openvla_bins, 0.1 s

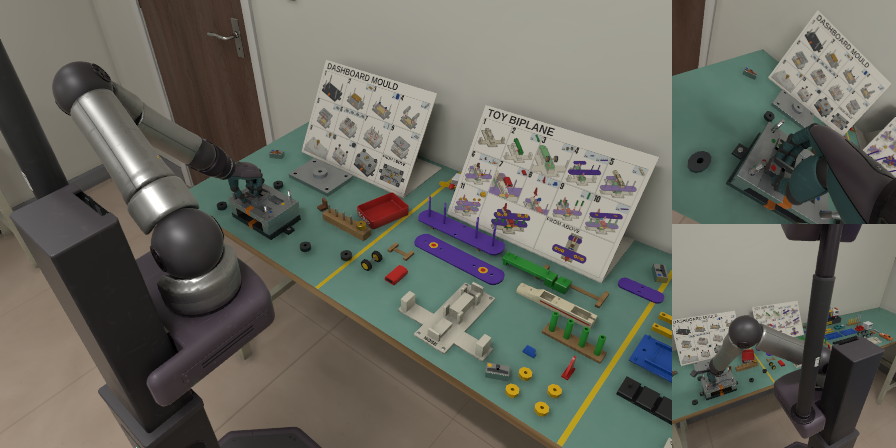R -240 -79 1501, 9 75 66, 68 -53 51, 17, tips 15 30 124, 24 63 125, 6 63 125, -10 43 56, -22 42 51. Base. Camera 941, -8 -77 -63

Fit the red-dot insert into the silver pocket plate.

128 129 129 128 128 128 7 128 128 128 128 128 128 128 128 128 128 128 128 128 128 128 128 128 128
